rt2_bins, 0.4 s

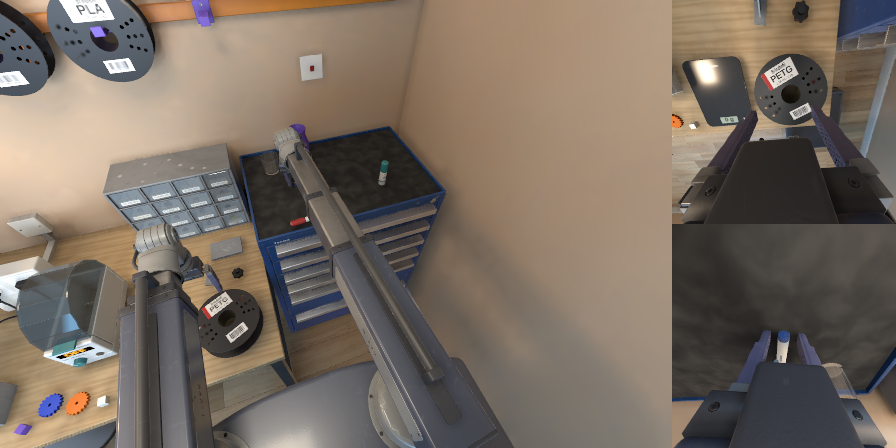R 798 -141 976, 30 -9 -95, 28 96 0, 39. L 466 207 964, 0 0 -100, 0 -100 0, 80. Camera 33 -25 1659, 60 -21 -77, -33 -94 0

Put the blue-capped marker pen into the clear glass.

0 128 128 128 128 128 128 255 128 128 128 128 128 128 0
